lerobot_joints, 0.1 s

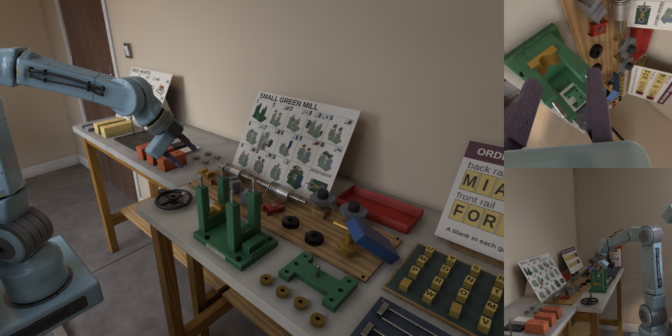R joints 53 -4 16 113 6 38 38, 440 -244 1060, 58 -27 -77, 80 3 60, 45. Torso joints 355. Base. Camera -3 -911 1369, 64 64 -42, 70 -71 -1
{"j1.pos": 52.7, "j2.pos": -4.1, "j3.pos": 16.1, "j4.pos": 112.6, "j5.pos": 5.7, "j6.pos": 38.1, "j7.pos": 37.7, "grip.pos": 62, "t1.pos": 355.4, "forward.pos": 0.0, "left.pos": 0.0, "turn_left.pos": 0.0}

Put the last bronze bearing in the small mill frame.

{"j1.pos": 50.8, "j2.pos": -3.8, "j3.pos": 20.1, "j4.pos": 111.7, "j5.pos": -7.4, "j6.pos": 38.1, "j7.pos": 38.4, "grip.pos": 62, "t1.pos": 355.4, "forward.pos": 0.0, "left.pos": 0.0, "turn_left.pos": 0.0}
